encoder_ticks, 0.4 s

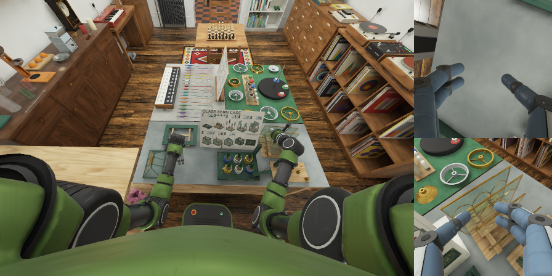R joints 26 -2 106 38 -58 74, 588 -426 226, 60 -45 -66, -59 -81 2, 35, tips 0 -27 145, 12 25 146, -12 25 146. L joints -6 0 92 -15 -75 -154, 447 204 67, -33 -1 -94, 89 34 -31, 55, tips 0 36 145, 12 -36 147, -12 -36 146. Torso joints 781. Base. Camera 101 3 951, 51 3 -86, 5 -100 0
2343,2026,3256,2481,1391,2890,35,0,-27,145,12,25,146,-12,25,146,1981,2043,3097,1880,1199,291,55,0,36,145,12,-36,147,-12,-36,146,781,0,0,2048

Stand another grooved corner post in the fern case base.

2299,2003,3277,1997,1549,3449,34,0,-27,145,12,24,146,-12,25,147,1981,2042,3098,1880,1199,291,55,0,37,145,12,-36,147,-12,-36,146,781,0,0,2048
